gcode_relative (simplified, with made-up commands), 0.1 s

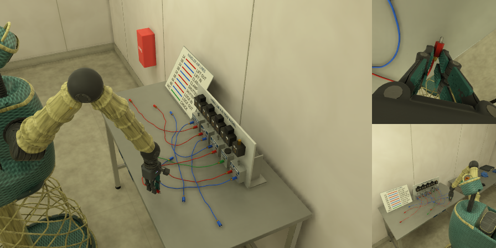R 508 -480 67, 0 0 -100, -92 -40 0, 13. Base. Camera 4 -1569 1368, 42 67 -61, 85 -53 0

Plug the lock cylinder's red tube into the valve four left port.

G91 G1 X18.7 Y1.8 Z18.7 A-0.2 B0.1 C4.8 S0.0
